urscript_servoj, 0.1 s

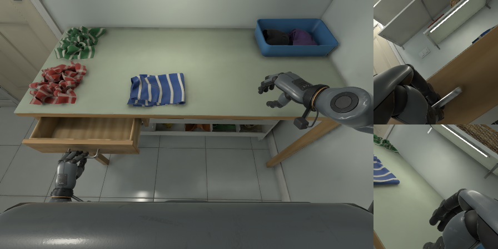R joints 65 114 -102 130 -55 -9 143, 469 -260 938, 32 14 -94, 86 36 35, 29, tips 17 24 123, 26 70 125, 6 70 125, -15 69 121. L joints -38 7 27 96 142 -46 -122, 347 415 712, 82 -1 -57, -57 -1 -82, 0, tips 16 -40 123, 24 -52 125, 6 -49 123, -13 -53 120. Torso joints 633. Base. Head 0 60. Camera 117 1 1370, 50 0 -87, 0 -100 0
servoj([1.1373, 1.9897, -1.7847, 2.2755, -0.9624, -0.1543, 2.4908]) # right
rq_move(177) # right
set_thumb([0.017, 0.024, 0.123]) # right
set_index([0.026, 0.070, 0.125]) # right
set_middle([0.006, 0.070, 0.125]) # right
set_ring([-0.015, 0.069, 0.121]) # right
servoj([-0.6667, 0.1171, 0.4796, 1.6828, 2.4717, -0.8030, -2.1313]) # left
rq_move(255) # left
set_thumb([0.016, -0.040, 0.123]) # left
set_index([0.024, -0.052, 0.125]) # left
set_middle([0.006, -0.049, 0.123]) # left
set_ring([-0.013, -0.053, 0.120]) # left
set_torso([0.633])
set_base([0.000, 0.000, 0.0000])
set_head([0.0015, 1.0506])

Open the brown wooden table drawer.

servoj([1.1415, 1.9912, -1.7882, 2.2718, -0.9873, -0.1515, 2.5160]) # right
rq_move(176) # right
set_thumb([0.017, 0.023, 0.123]) # right
set_index([0.025, 0.070, 0.125]) # right
set_ring([-0.014, 0.070, 0.121]) # right
servoj([-0.7268, 0.0951, 0.4972, 1.6952, 2.4915, -0.8635, -2.1470]) # left
rq_move(254) # left
set_thumb([0.021, -0.065, 0.111]) # left
set_index([0.022, -0.033, 0.117]) # left
set_middle([0.006, -0.045, 0.121]) # left
set_ring([-0.013, -0.051, 0.119]) # left
